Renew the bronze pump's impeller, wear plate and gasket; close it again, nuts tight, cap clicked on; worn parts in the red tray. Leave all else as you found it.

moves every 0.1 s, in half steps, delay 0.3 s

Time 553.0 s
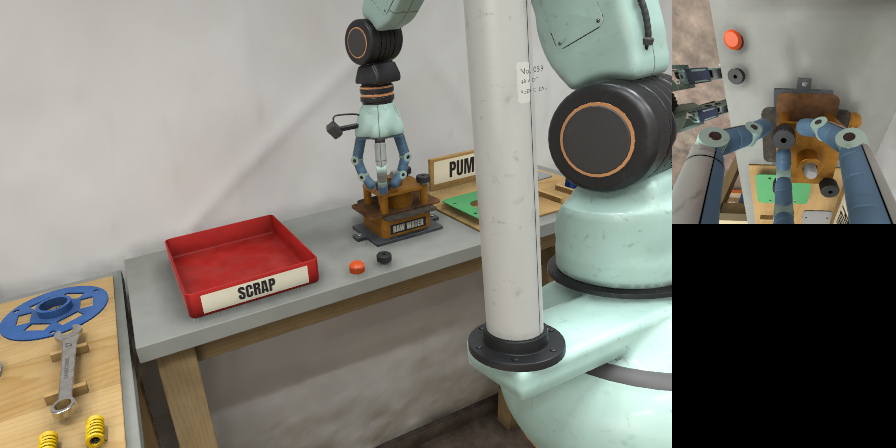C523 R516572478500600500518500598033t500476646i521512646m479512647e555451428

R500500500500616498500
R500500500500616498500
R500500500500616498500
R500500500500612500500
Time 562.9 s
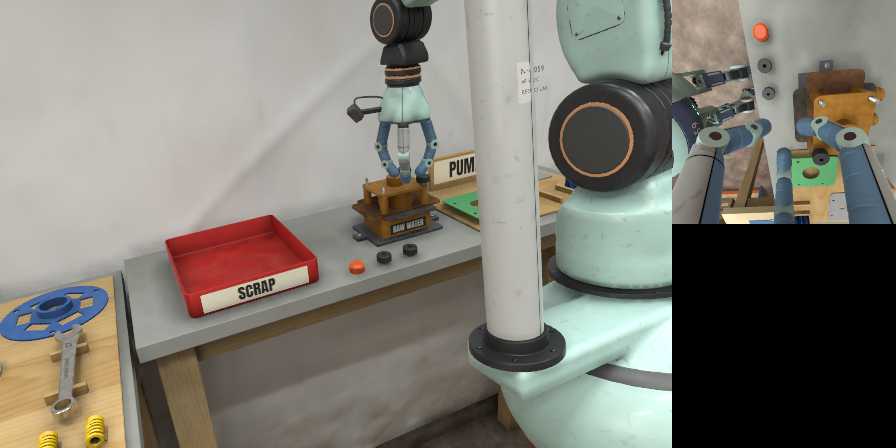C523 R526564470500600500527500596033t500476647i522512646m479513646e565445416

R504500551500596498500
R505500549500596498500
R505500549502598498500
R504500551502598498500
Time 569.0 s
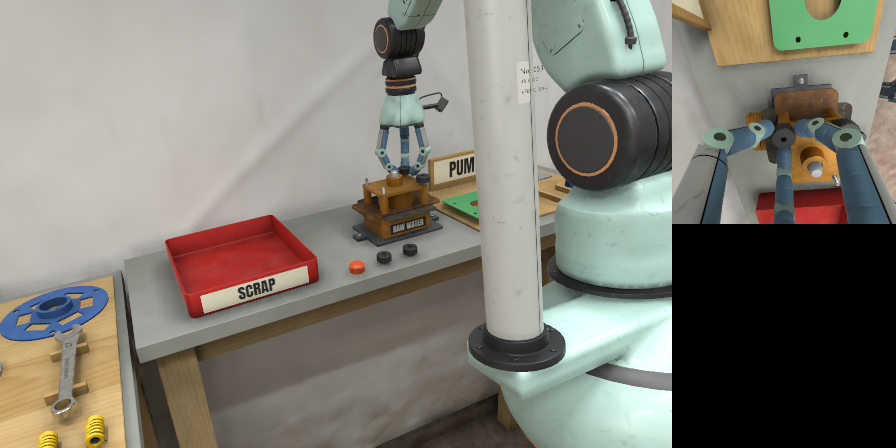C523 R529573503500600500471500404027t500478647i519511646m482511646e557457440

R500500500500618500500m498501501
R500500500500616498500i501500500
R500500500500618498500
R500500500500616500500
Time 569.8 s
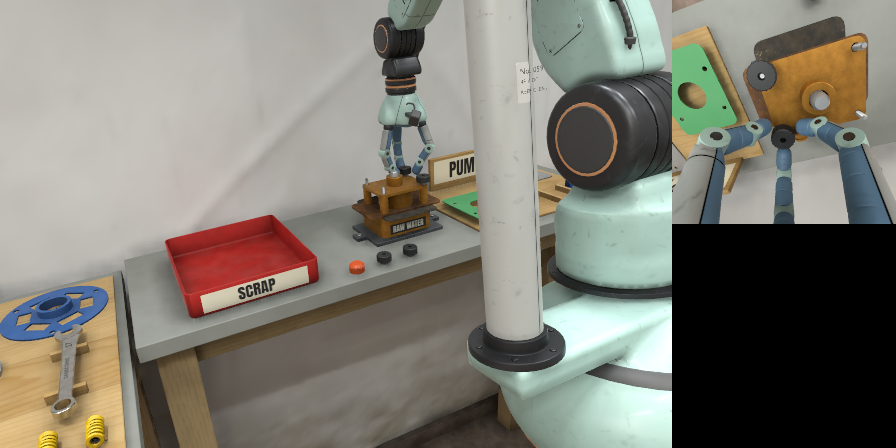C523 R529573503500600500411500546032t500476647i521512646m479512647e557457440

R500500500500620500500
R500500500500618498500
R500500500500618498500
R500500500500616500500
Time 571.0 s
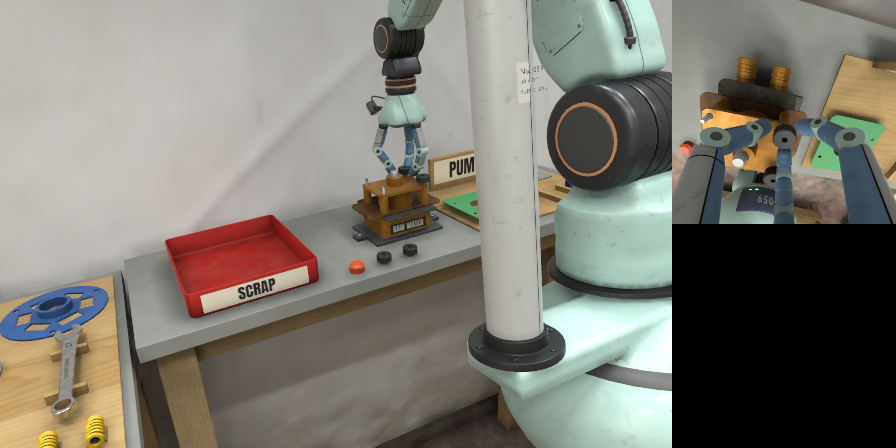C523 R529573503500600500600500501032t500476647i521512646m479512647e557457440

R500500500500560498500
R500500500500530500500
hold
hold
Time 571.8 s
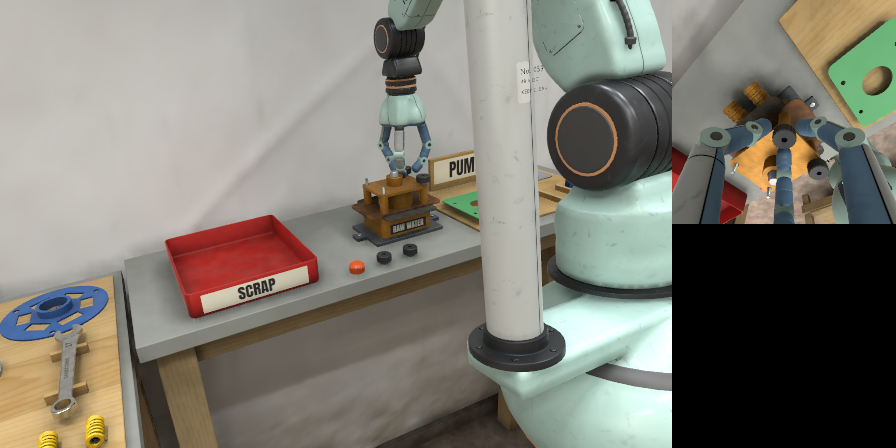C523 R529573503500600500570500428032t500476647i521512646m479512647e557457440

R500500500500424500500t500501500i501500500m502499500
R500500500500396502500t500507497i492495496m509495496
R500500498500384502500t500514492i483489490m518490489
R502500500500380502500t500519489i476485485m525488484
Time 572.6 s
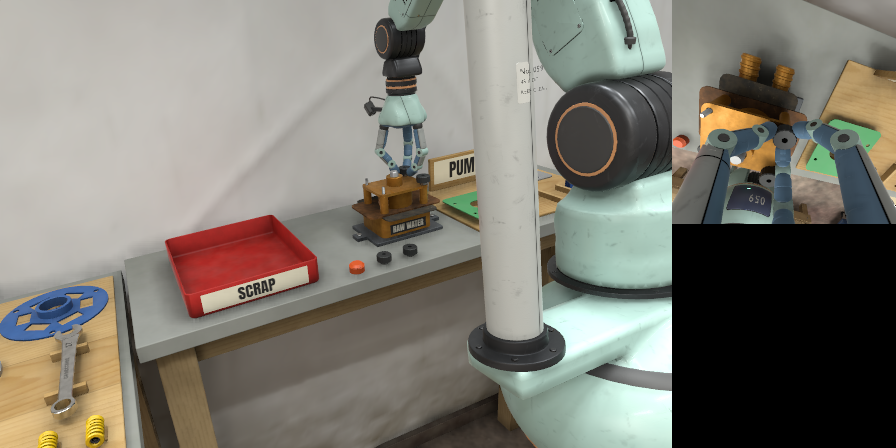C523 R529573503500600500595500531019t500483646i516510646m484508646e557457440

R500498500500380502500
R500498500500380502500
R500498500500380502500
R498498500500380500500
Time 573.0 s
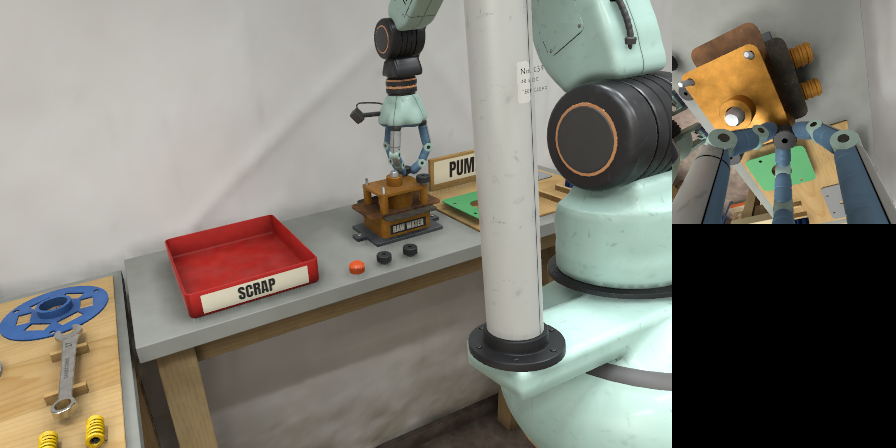C523 R529573503500600500535500594019t500483646i515510646m484508646e557457440

R498498500500382500500
R498498500500382500500
R498498500500382502500m524490485
R498498500498382502500
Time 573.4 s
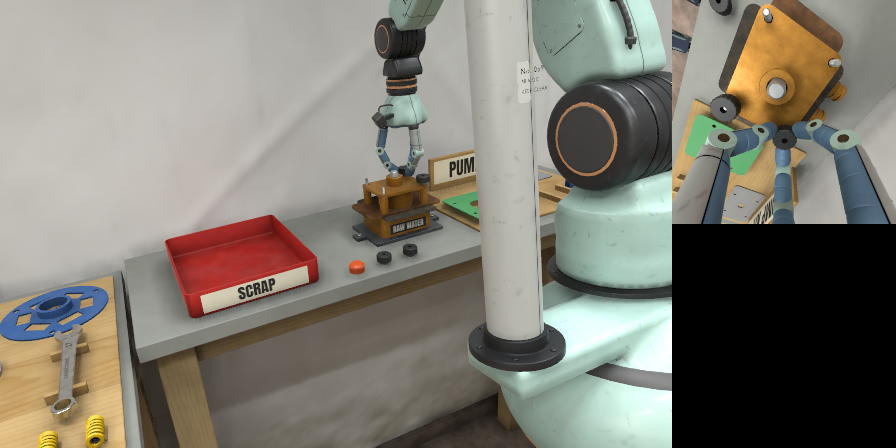C523 R529573503500600500449500586019t500483646i515510646m484508646e557457440

R498498500500380500500
R498498498500380500500
R498498498500380500500
R498498498500382502500
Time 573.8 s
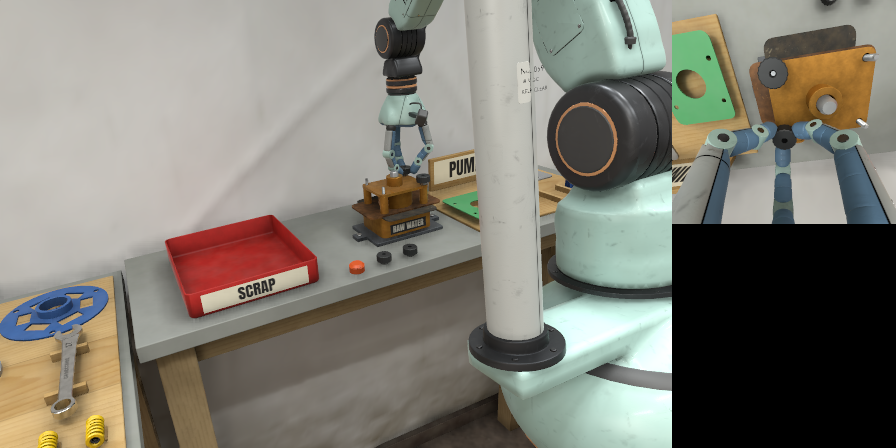C523 R529573503500600500401500514019t500483646i515510646m484508646e557457440

R498498498500380502500
R500498498500380500500
R500498498500382500500
R500498498500386500500i479486486m524491486
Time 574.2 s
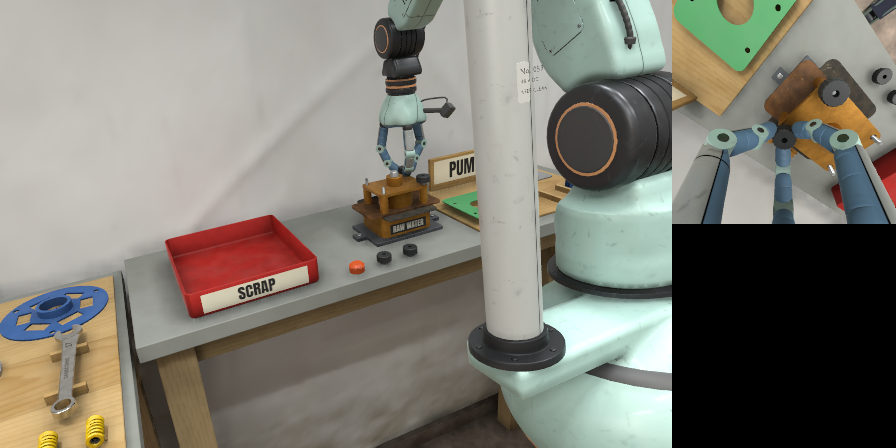C523 R529573503500600500428500431019t500483646i516509646m485508646e557457440

R500498498500410500500
R500498498500440500500
R500498498500470500500
R500498498500490500500
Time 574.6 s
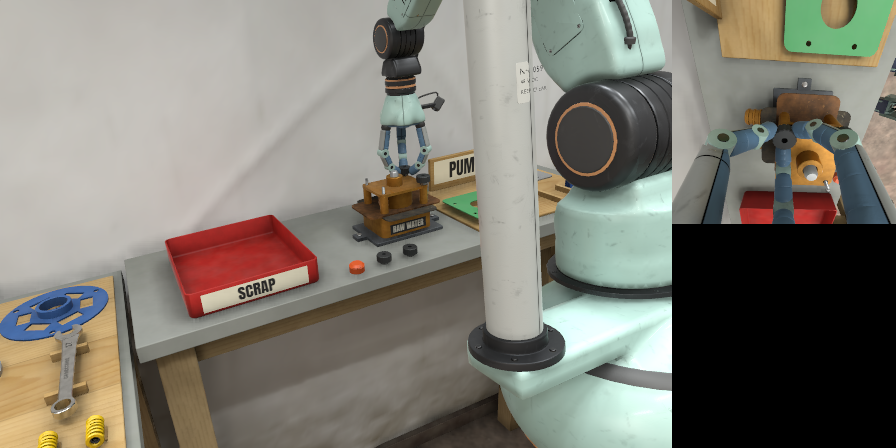C523 R529573503500600501504501400019t500483646i516509646m485508646e557457440

hold
hold
R502498498500506500500t500513494i483490490m518493490
R502498498500512500500t500505498i494496497m506497497
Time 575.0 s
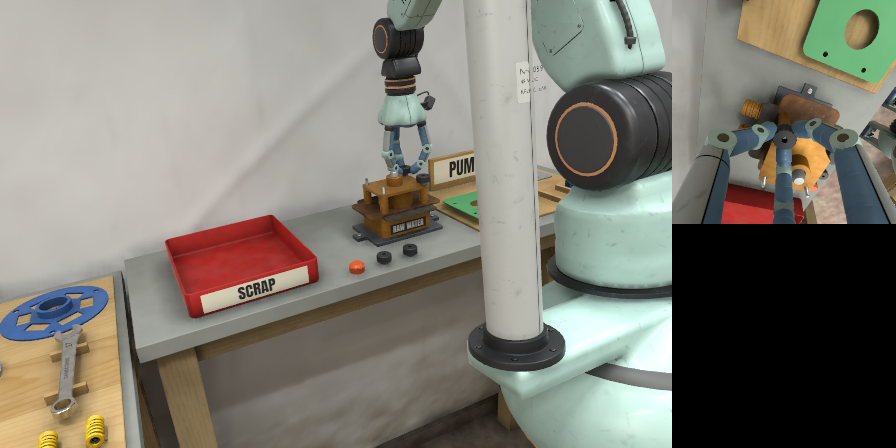C523 R529573503501600501524500403019t500483646i516509646m485508646e557457440

R500498498500532500500t500499500i501501500m499500500
R500498500498558500500t500497500i502502500m497501500
R502498500500586500500t500496500i503503500m496502500
R502500500500606500500
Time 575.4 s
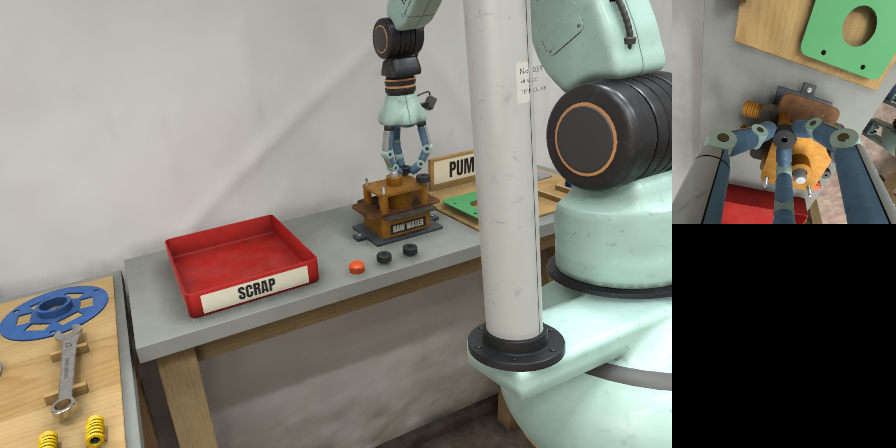C523 R529573503500600501518501402021t500482646i517508646m485509646e557457440

R500500498500616500500i501501500
R500500500500616498500t500499500i501501500m498501500
R500500500500616498500t500499500m498501500
R500500500500618500500t500498500
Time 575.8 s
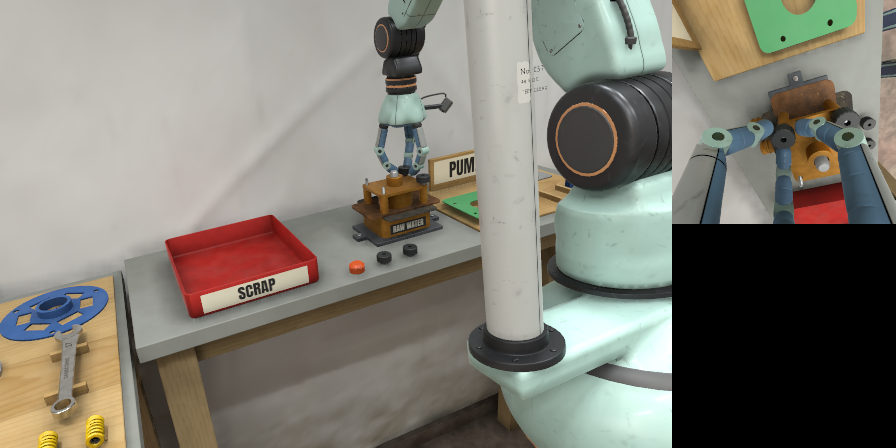C523 R529573503500600500452500412028t500478647i520511646m481510646e557457440

R500500500500616500500
R500500500500616498500m499501500
R498500500498616498500
R498500500500616500500i501501501
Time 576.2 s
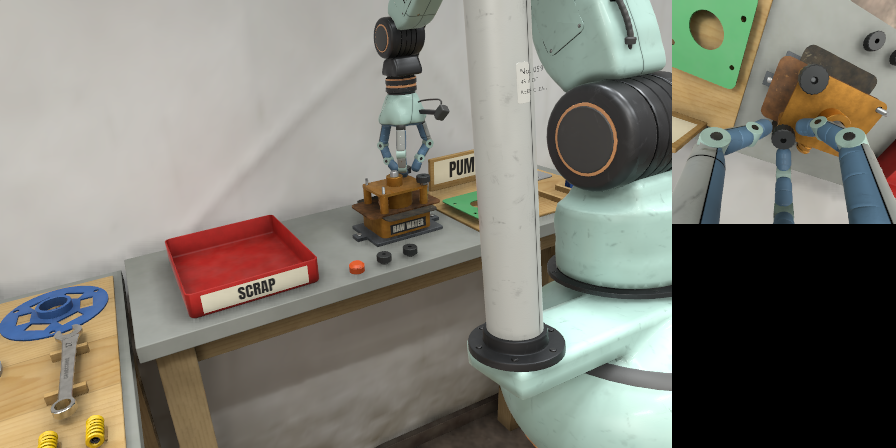C523 R529573503500600500402500481031t500476647i521511646m479511646e557457440

R500500500500616500500
R502500500500616500500
R502500500500616498500
R500500500500614498500
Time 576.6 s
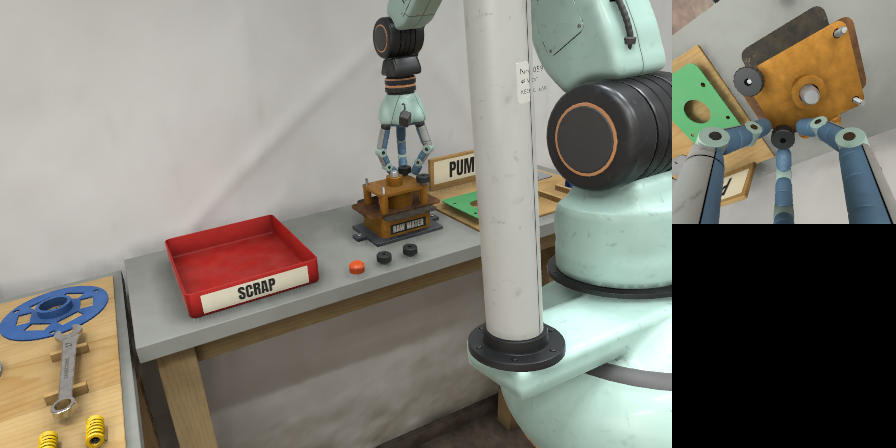C523 R529573503500600500422500562033t500475647i521512646m479512646e557457440

R498500500500616500500
R500500500500616500500
R502500500500614498500
R500500500500616498500
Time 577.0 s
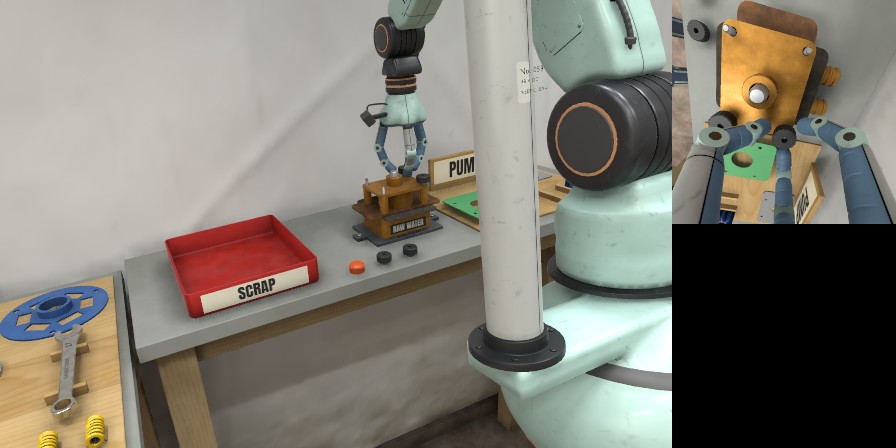C523 R529573503500600500498500600033t500475647i522512647m479512646e557457440

R498500500500616500500
R500500500500616500500
R502500500500616498500
R500500500500614498500
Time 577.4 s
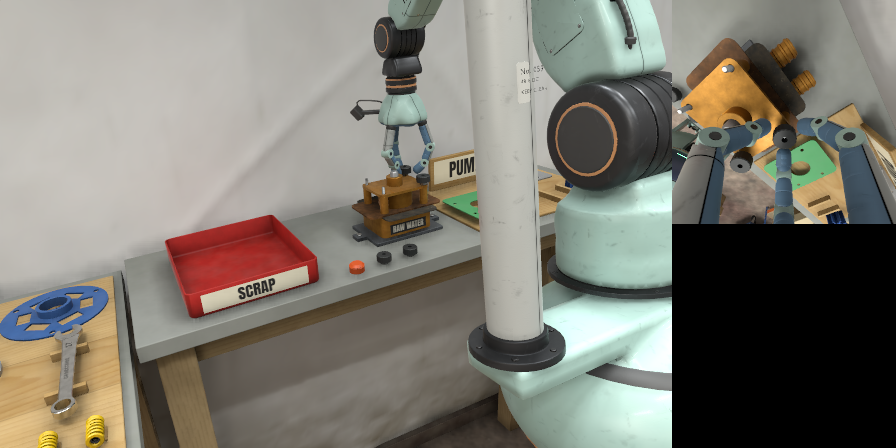C523 R529573503500600500575500566033t500475647i522512647m479512646e557457440

R498500500500618498500
R500500500500612498500
R500500500500586498500
R500500500500558500500
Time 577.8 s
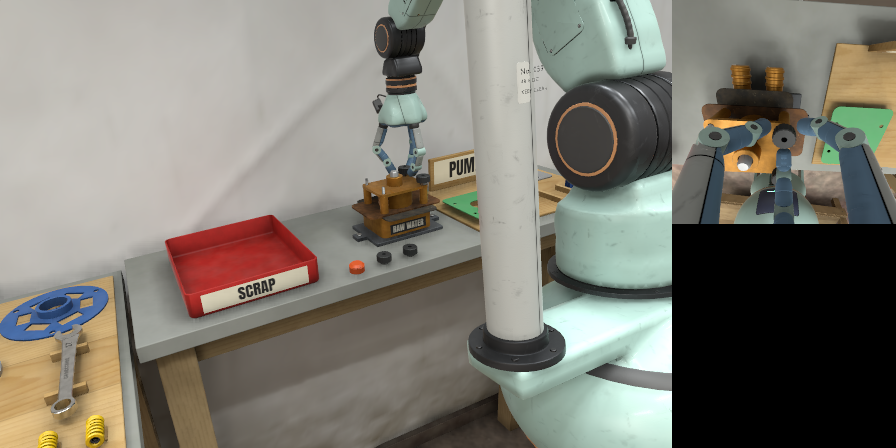C523 R529573503500600500599500485033t500475647i522512647m479512646e557457440

R500500500500530500500
hold
hold
R500500500500496500500t500505500i495497500m503498501
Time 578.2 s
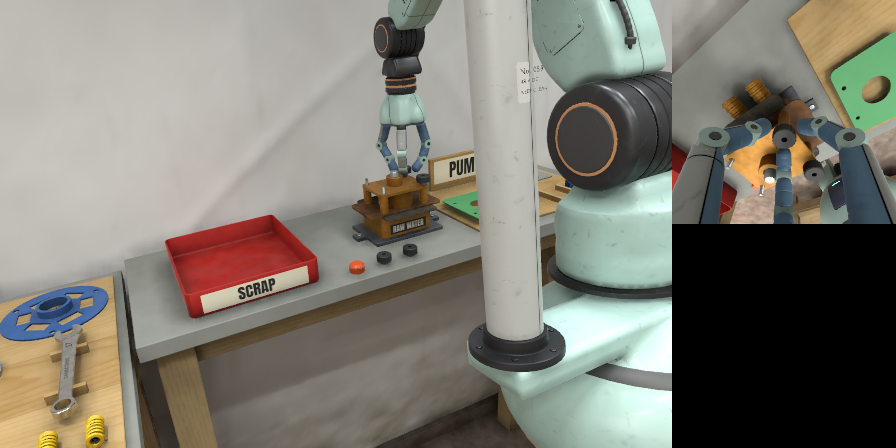C523 R529573503500600500575500433033t500475647i522512647m479512646e557457440

R500500500500492500500
R500500500500478500500t500505500i495497499m504498500
R500500500500458500500t500505500i495497500m505497500
R498500500500426502500t500500499i499499500m505497500
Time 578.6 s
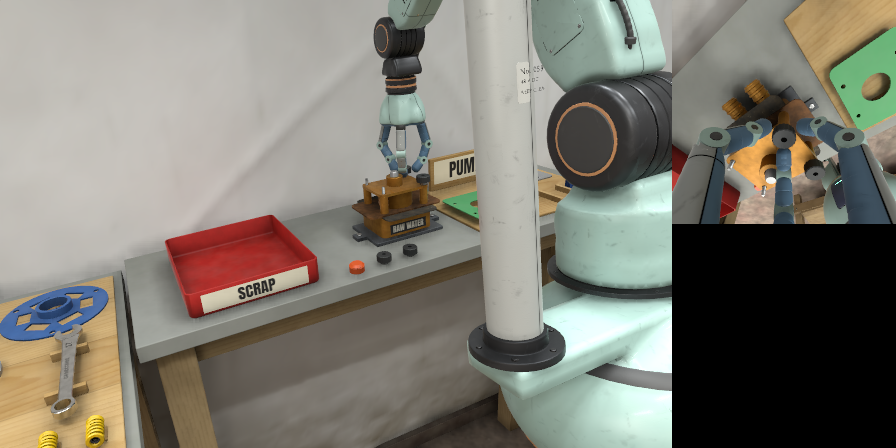C523 R529573503500600500575500434030t500478647i520511647m479512647e557457440

R498500500500396502500t500499500m505498500
R500500500500384502500t500505498i494495496m505498497
R500500500500382502500t500513495i484490491m514493492
R500500502500382502500t500519491i476485485m522489486
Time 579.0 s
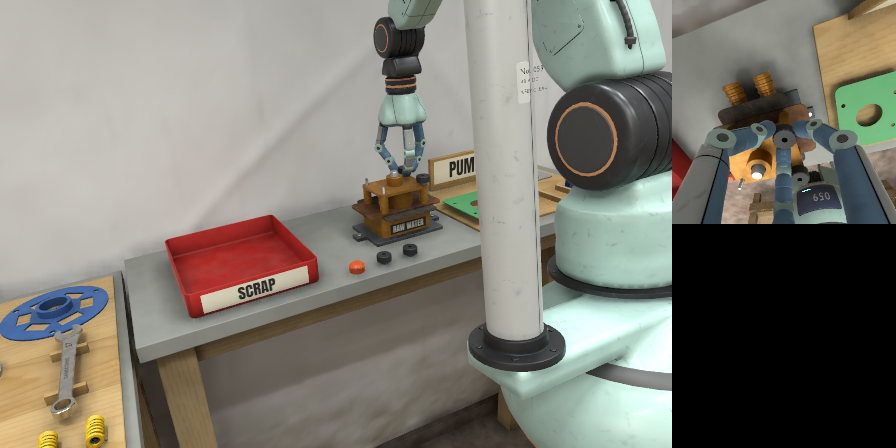C523 R529573503500600500595500470023t500481647i517511648m483509647e557457440

R500500500500382502500t500519490i475484483m524487484
R500498500502382502500i476484484m524488484
R500498500502382500500
R500498500500380500500
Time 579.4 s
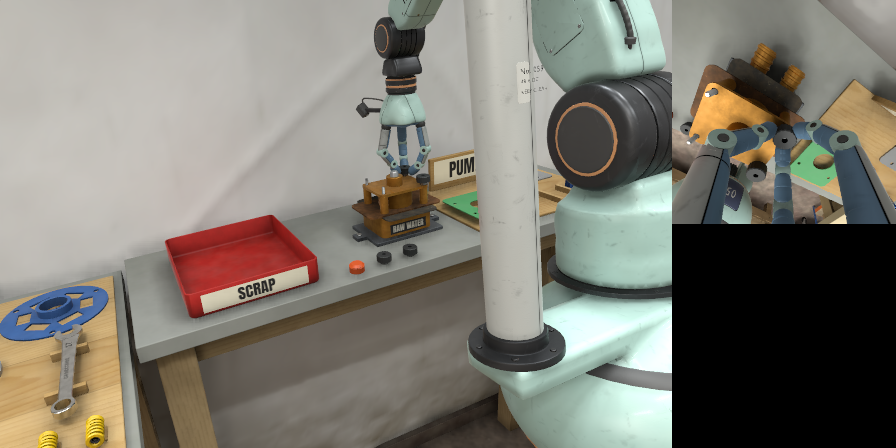C523 R529573503500600500583501555019t500483646i515511646m484507646e557457440

R498498500498382502500m524489485
R498498500500382502500
R498498500500382502500
R498498500500382500500
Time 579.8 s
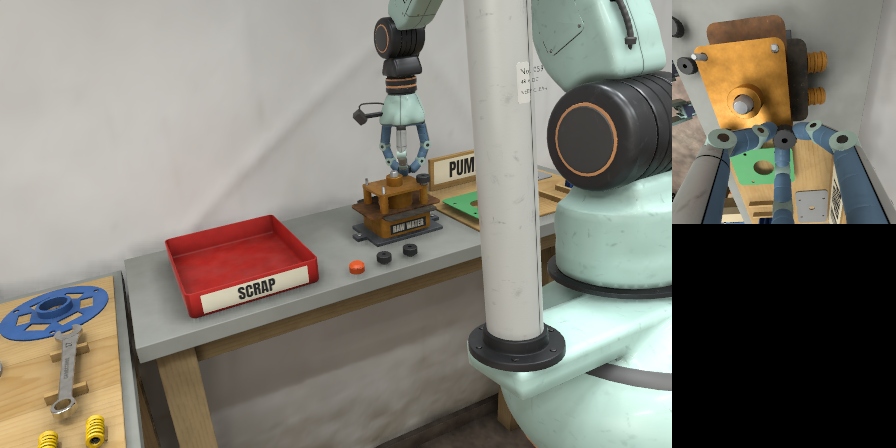C523 R529573503500600500509500600019t500483646i515511646m484507646e557457440

R498498500500382500500i478484485m524490486
R498498500500382502500m525490485
R498498500500382502500
R498498500500382502500
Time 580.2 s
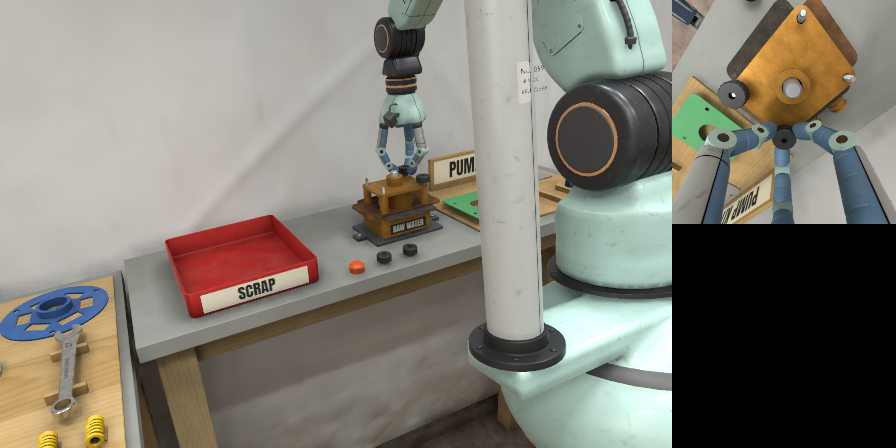C523 R529573503500600500429500571019t500483646i514511646m484507646e557457440

R498498498500382500500
R498498498500380500500
R498498498500380502500
R498498498500382502500
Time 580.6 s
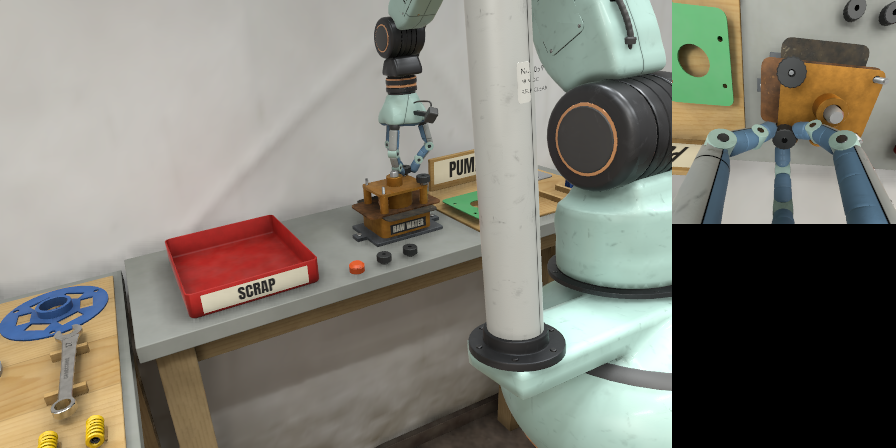C523 R529573503500600500400500490019t500483646i515510646m484507646e557457440

R498498498500382500500
R498498498500382500500
R500498498500388502500
R500498498500412502500
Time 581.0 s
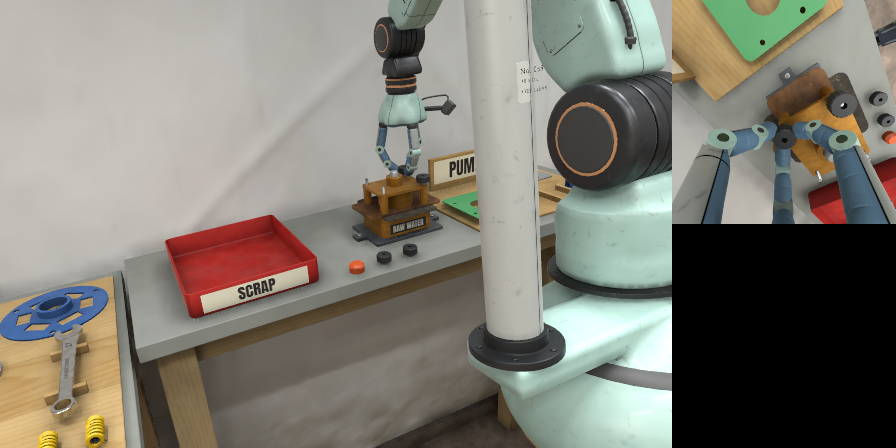C523 R529573503500600500446500416019t500483646i515510647m484507646e557457440

R500498498500442500500
R500498498500470500500i476485484m524490486
R500498498500490500500
hold
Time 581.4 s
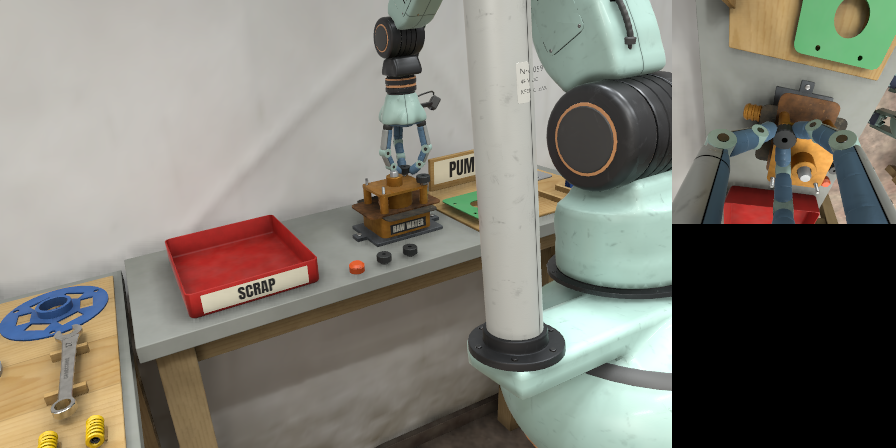C523 R529573503500600500515500401019t500483646i515510647m485507646e557457440

hold
R500498498500504500500t500510496i487492493m513495494
R500498498500512500500t500501500i499500500m501500500
R500500498500534500500t500498500i502501500m498501500
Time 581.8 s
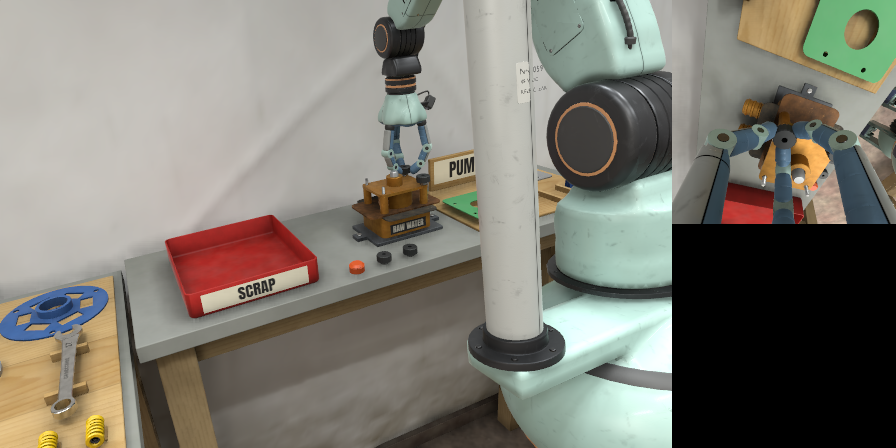C523 R529573503500600501524500403019t500483646i515510647m485508646e557457440

R500500498498558500500t500496500i503502500m496502500
R500500500498586500500t500495499i504503499m495503499
R500500500500604498500t500495499i504502499m496503500
R500500500500614498500t500497500i503501500
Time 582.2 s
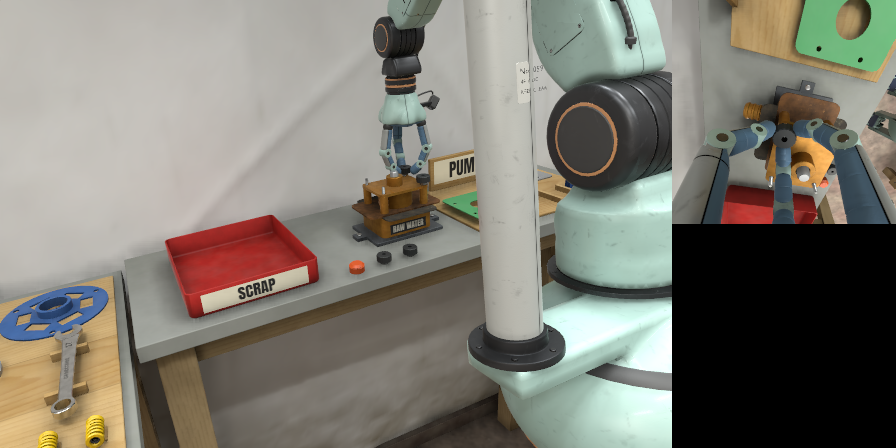C523 R529572503500600500506500400023t500480647i517510647m483509647e557457440

R500500500500616498500
R500500500500618498500
R500500500500616500500
R500500500500616500500
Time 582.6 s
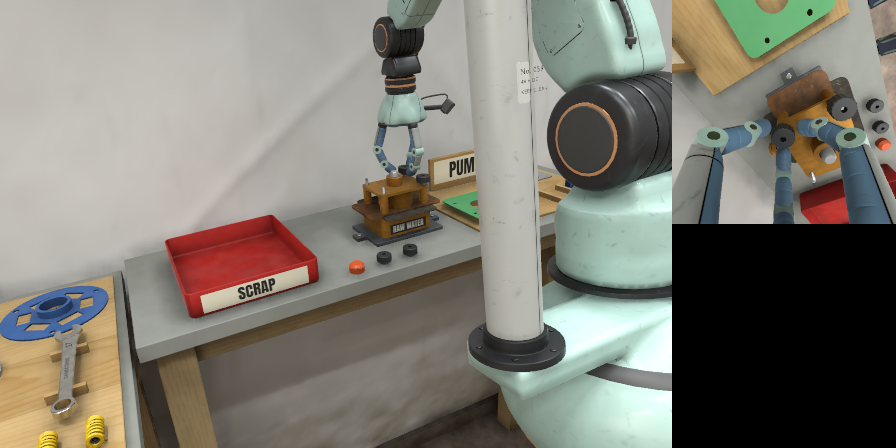C523 R529572503500600500434500425033t500475646i521513646m479511646e557457440

R500500500500616498500
R500500500500618498500
R500500500500618500500
R500500500500616500500
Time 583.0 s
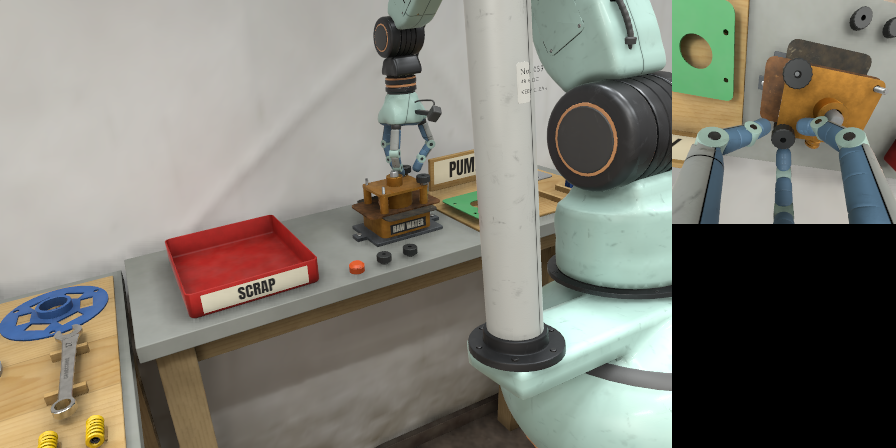C523 R529572503500600500400500502033t500475646i521512647m479512646e557457440

R500500500500616498500
R500500500500618498500
R500500500500618500500
R500500500500616500500
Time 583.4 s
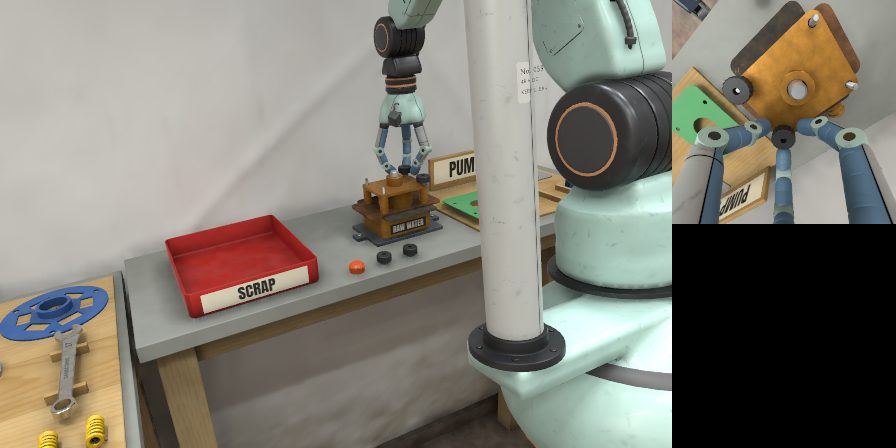C523 R529572503500600500438500578033t500475646i521512647m479512646e557457440

R500500500500616498500
R500500500500616498500
R500500500500614500500
R500500500500618500500
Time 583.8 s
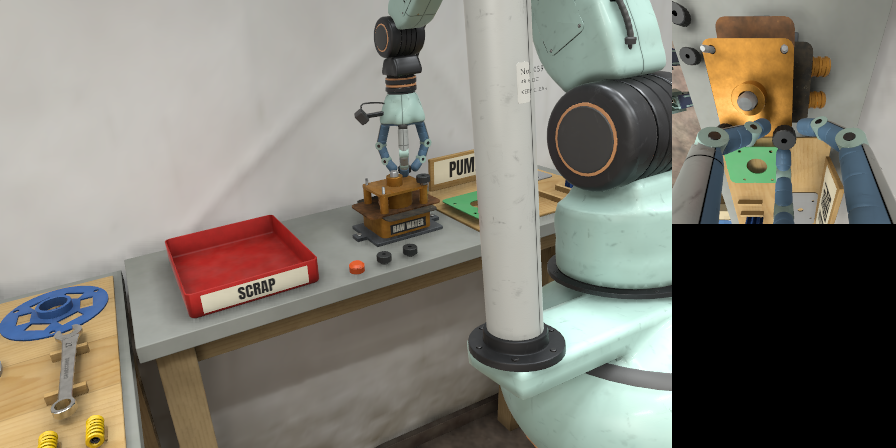C523 R529572503500600500521500598033t500475646i521512647m479512646e557457440

R500500500500616498500
R500500500500616498500
R500500500500616498500
R500500500500618498500
